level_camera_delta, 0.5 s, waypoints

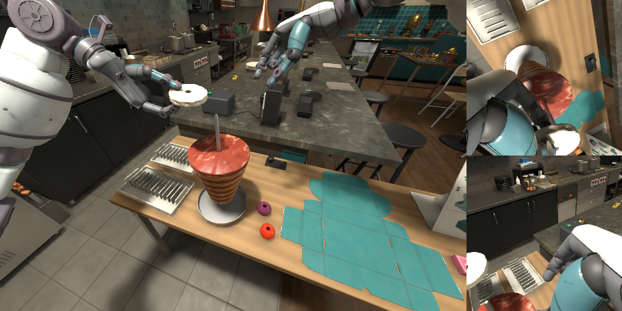R 81 121 437, -54 82 -19, -33 0 94, 30, tips 21 23 153, 22 93 155, 8 55 93. L -143 153 409, 99 7 -16, 6 -99 -8, 12, tips 21 -41 153, 30 -73 154, 6 -74 154. Base. Head 6 41. Camera 623, 0 66 75, 100 0 0

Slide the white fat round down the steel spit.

R500500500500500500499t500500500i500500500m500500499 L567519492490503490488t502484495i500511496m501505497 B500500500 E501500
